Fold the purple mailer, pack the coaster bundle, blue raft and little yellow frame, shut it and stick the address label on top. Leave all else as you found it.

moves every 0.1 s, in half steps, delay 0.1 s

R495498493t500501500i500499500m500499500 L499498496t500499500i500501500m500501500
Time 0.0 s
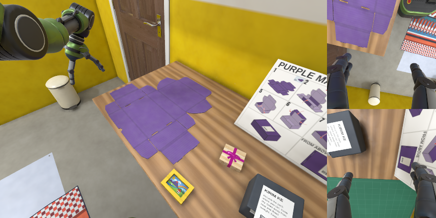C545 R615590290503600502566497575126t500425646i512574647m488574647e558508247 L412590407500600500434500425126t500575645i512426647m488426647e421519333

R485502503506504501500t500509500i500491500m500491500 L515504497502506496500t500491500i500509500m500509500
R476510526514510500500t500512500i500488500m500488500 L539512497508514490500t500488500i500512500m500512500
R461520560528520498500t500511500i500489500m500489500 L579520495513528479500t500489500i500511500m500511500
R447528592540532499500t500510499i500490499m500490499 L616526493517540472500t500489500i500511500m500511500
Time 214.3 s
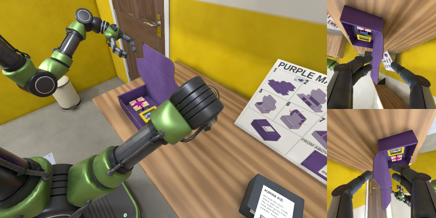C545 R520581349470568567408499460043t500470645i512530647m488530647e444579275 L460576433564556448563500578040t500529646i512472647m488472647e375578375

R492522555t500516496i500487497m500487497 L543540464
R480528546t500505499i500496499m500496499 L542542463500502500500
R481526535t500497501i500502501m500501501 L539540463
R487518521 L528530471
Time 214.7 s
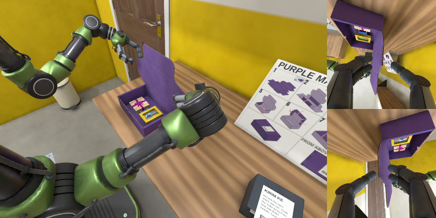C545 R519583358465556575409500458027t500479643i512523645m488523645e445579276 L467582428563556446565501576040t500529646i512472647m488472647e376578373

Ri500504501
hold
Rm500501500
Rt500499500
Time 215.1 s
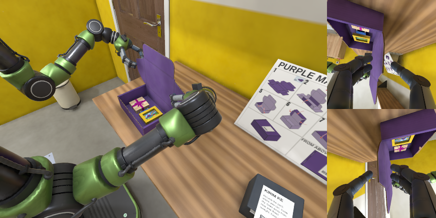C545 R518585360466556575409500458039t500472645i512528646m488528647e444579275 L470585425563556446565500576040t500529646i512472647m488472647e375578371

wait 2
R499500499t500504500i500496500m500496500 L499500499t500496500i500504500m500504500
R500500500t500505500m500495500 Lt500495500i500505500m500505500
Ri500496500 Lt500495500i500505500m500505500
Rt500505500i500496500m500495500 Lt500495500i500505500m500505500
Rt500505500i500496500m500495500 Lt500495500i500505500m500505500
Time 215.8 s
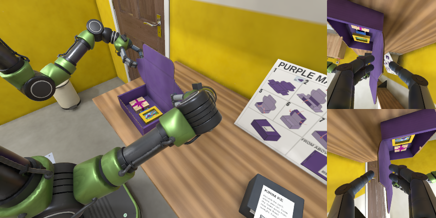C545 R519585360466556575409500458031t500475645i512524646m488524647e444579276 L470585425563556446565500576031t500525645i512477647m488477647e376578371

Ri500496500m500495500 Lt500495500i500505500m500505500
Rt500505500i500496500m500495500 Lt500495500i500505500m500505500
Rt500505500i500496500m500495500 Lt500495500i500505500m500505500
Ri500496500m500495500 Lt500495500i500505500m500505500
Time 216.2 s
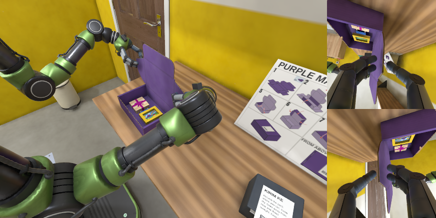C545 R519585360466556575409500458021t500481645i512520646m488518647e444579276 L470585425563556446565500576020t500519645i512482647m488482647e376578371

Rt500505500i500496500m500495500 Lt500495500i500505500m500505500
Rt500505500i500496500m500495500 Lt500495500i500505500m500505500
Ri500496500m500495500 Lt500495500i500505500m500505500
Rt500505500i500496500m500495500 Lt500495500i500505500m500505500
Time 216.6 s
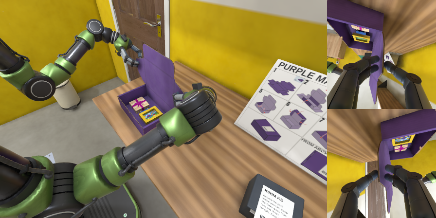C545 R519585360466556576409500458010t500487645i512516646m488513647e444579276 L470585425563556446565500576009t500513645i512488647m488487647e376578371

Rt500505500i500496500m500495500 Lt500495500i500505500m500505500
Ri500496500m500495500 Lt500495500i500505500m500506500
R496502496500502500500t500499500i500496500m500499500 L496502496500496500500t500499499i500501499m500501499
R482502490501514501500i500496500 L488502487499484499500t500496498i500503498m500504498
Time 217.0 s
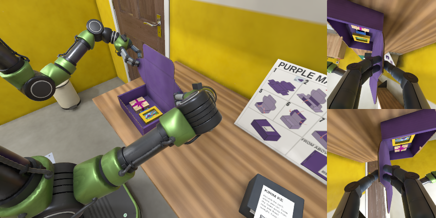C545 R519585360466556576409500458003t500490646i512511646m488509647e444579276 L470585425563556446565500576000t500509646i512492647m488491648e376578371

R466504482503530503500i500496500m500500499 L478504474499472499500t500492495i500506496m500507496
R452504479504542502500i500495500 L471504461497462497500t500489495i500507497m500508496
R445504480504546502500i500498500m500499499 L470504454499458496500
R442504486504548502500t500505498i500498499m500496499 L473504451499456496500t500491496m500508497
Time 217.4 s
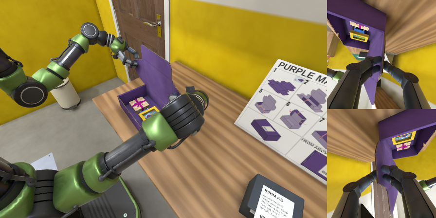C545 R514585358478555581404500473003t500488646i512507647m488509647e436580272 L467585422571555456552501585000t500508645i512493646m488492646e371580363

R445506492504548502500t500509496i500497497m500493497 L479506451499454496500
R446508499504550499500t500512495i500495497m500491497 L487506452499454496500
R448510506504548499500 L491508450499454496500
R446510513504548499500 L497510450499456496500
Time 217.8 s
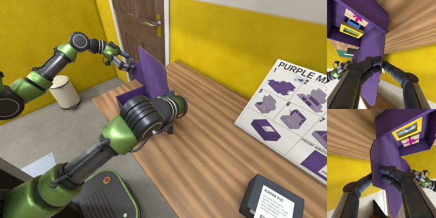C545 R506586357500553585400500501000t500489645i512503644m488507645e420578261 L464586415581553475529500596000t500508645i512493646m488493646e359579348

R447512520506548500500 L501510449499456496500
R453512526504548499500m500494498 L508510451499456496500i500511495m500504498
R460512530504546499500 L512508455500458494500
R474506525506534497500 L512506469500470494500
